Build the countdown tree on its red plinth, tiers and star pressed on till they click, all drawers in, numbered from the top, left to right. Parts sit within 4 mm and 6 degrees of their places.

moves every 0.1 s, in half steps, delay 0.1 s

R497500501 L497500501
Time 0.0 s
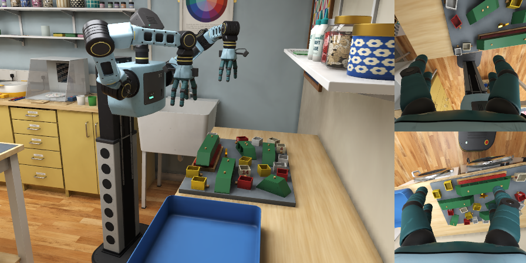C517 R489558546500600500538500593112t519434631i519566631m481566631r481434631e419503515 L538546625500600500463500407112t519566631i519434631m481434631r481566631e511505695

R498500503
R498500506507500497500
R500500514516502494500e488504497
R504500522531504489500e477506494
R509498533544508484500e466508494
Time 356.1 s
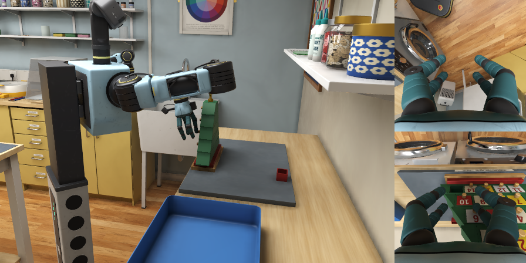C517 R495594552527596493521501598051t518467631i519534631m481533632r481467631e517529490 L413581656499600500423500564050t519533631i519467631m481467631r481533631e342551642

R491500499
R483500501
R472500503
R466500504
R466500504
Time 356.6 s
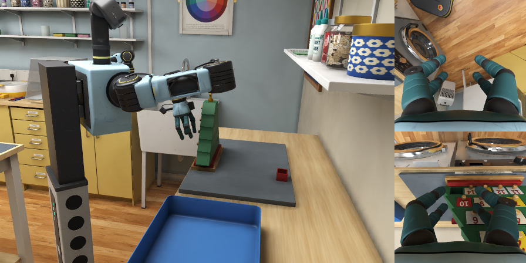C517 R492594552527596493521501598051t518467631i519534631m481533632r481467631e517529491 L413581656499600500423500564050t519533631i519467631m481467631r481533631e342551642

R471500504
R480498501
hold
hold
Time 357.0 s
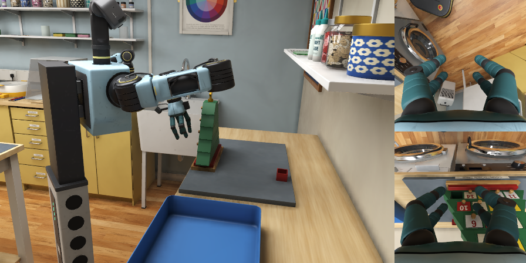C517 R488594553527596493521501598051t518467631i519534631m481533632r481467631e517528496 L413581656499600500423500564050t519533631i519467631m481467631r481533631e342551642

hold
R499500497
hold
B500500505
B500499518
B501498537
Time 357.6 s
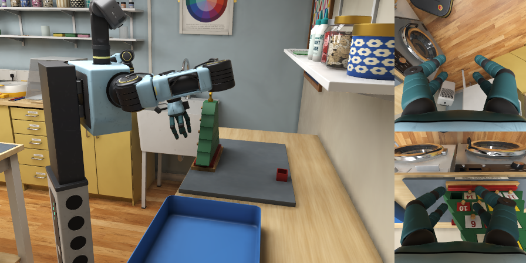C517 R488594554527596494520501598051t518467631i519534631m481533632r481467631e517528496 L412581656499600500423500563050t519533631i519467631m481467631r481533631e342551642

B501496553
B501496562
B501496562
B501497554
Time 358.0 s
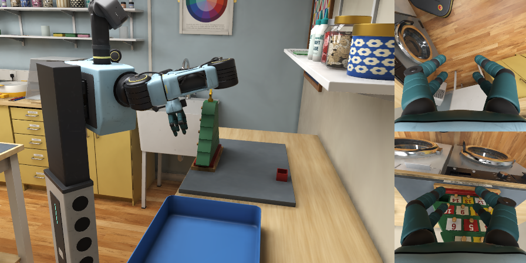C517 R484594566528596498505501600051t518467631i519534631m481533632r481467631e522528511 L394581655500600500414500551050t519533631i519467631m481467631r481533631e329551632

B501497540
B500499521
hold
hold
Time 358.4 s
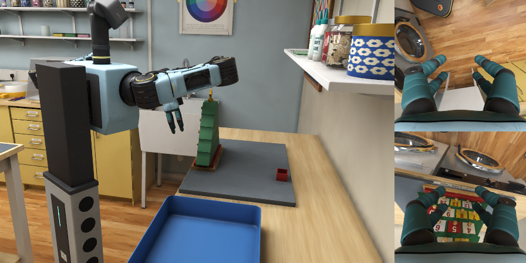C517 R481594573528596500496501600051t518467631i519534631m481533632r481467631e524528524 L383581653500600500409500542050t519533631i519467631m481467631r481533631e318551621

hold
hold
R507492507500506500500t500502499i500496499m500496499r500503499
R517484521500514500500t500506499i500491498m500491498r500509499
R537470546502526501500t500501500i500499500m500499500r500501500
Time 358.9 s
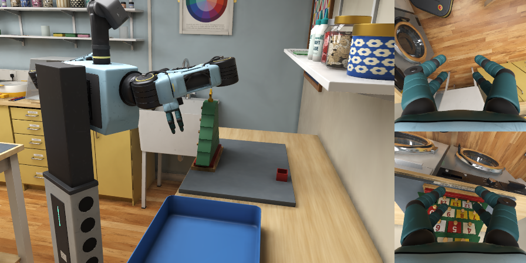C517 R481594573528596500496501600050t518467631i519533631m481533631r481467631e524528524 L383581653500600500409500542050t519533631i519467631m481467631r481533631e318551622

R554458567502538501500m500502500
R572446587502552501500
R587438597502560501500
R600438598502566501500e477484542
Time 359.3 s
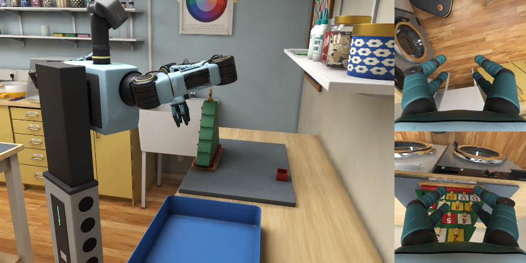C517 R488588582527596495515501599046t518468631i519531631m481531631r481469631e523527527 L383581653500600500409500542050t519533631i519467631m481467631r481533631e318551622

R613440590502568501500e475482541
R626450570503570499500
R638460549503570499500
R648474517504568498500
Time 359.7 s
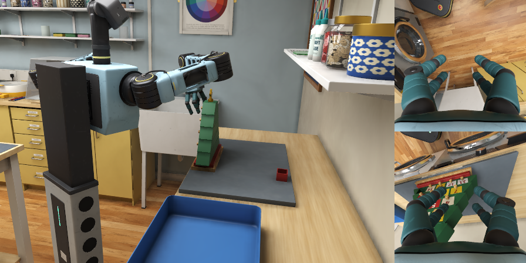C517 R505579597522597485550502587047t518468631i519532631m481532631r481469631e519525533 L383581653500600500409500542050t519533631i519467631m481467631r481533631e318551621

R652490489504566498500
R650504459502562497500
R644518435502558497500e524514461
R634530414501554498500e529518442
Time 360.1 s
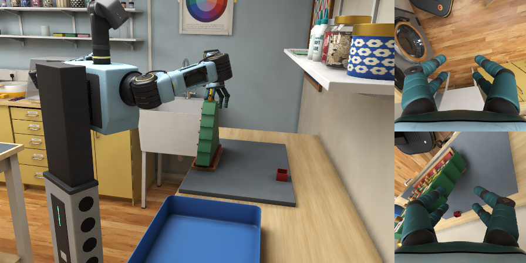C517 R529576599515597480578501563047t518468631i519532631m481532631r481468631e520527533 L383581653500600500409500542050t519533631i519467631m481467631r481533631e318551621

R624538400501552498500e529516431
R613546388501550498500
R605552383501548498500
R597556377501546498500
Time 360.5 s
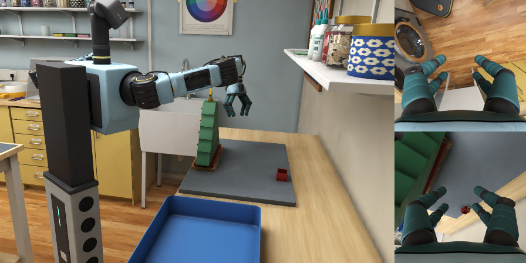C517 R549581585508597477593501537047t518468631i519532631m481532631r481468631e525529523 L383581653500600500409500543050t519533631i519467631m481467631r481533631e318551621

R592558374501544498500
R587558373503542499500
R586558372501542498500
R581560371501542498500e506526437
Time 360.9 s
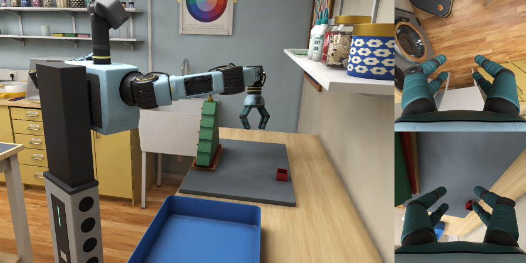C517 R565591565502597476599501513047t518468631i519532631m481532631r481468631e528535510 L383581652500600500409500542050t519533631i519467631m481467631r481533631e318551621

R578562372501542498500e504522447
R574562374501540498500
R570562381501538498500
R558562399501530498500
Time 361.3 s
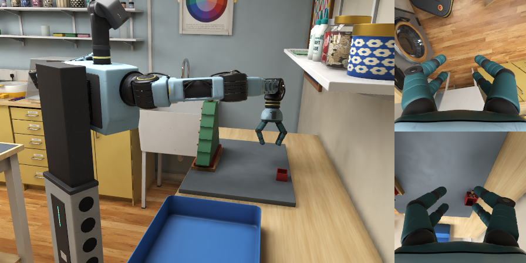C517 R578601545497597477599501489047t518468631i519532631m481532631r481468631e529539500 L383581652500600500409500542050t519533631i519467631m481467631r481533631e318551621

R544558423501522498500
R527546453501514498500
R511534476
R504518491
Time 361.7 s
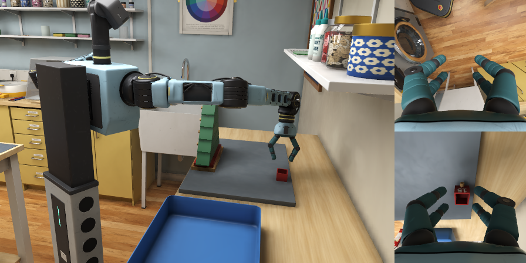C517 R586610531493597479597501474047t518468631i519532631m481532631r481468631e529543497 L383581652500600500409500542050t519533631i519467631m481467631r481533631e318551621

hold
hold
hold
hold
hold
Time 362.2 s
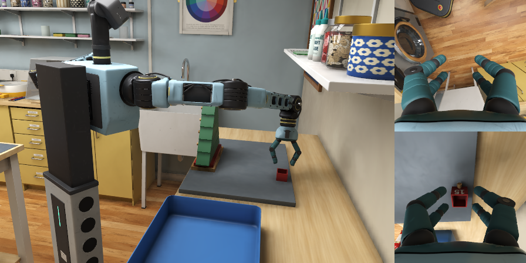C517 R587613530494598479596500473047t518468631i519532631m481532631r481468631e529544497 L383581652499600500409500542050t519533631i519467631m481467631r481533631e318551621

hold
hold
hold
R496498502
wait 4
R497508501
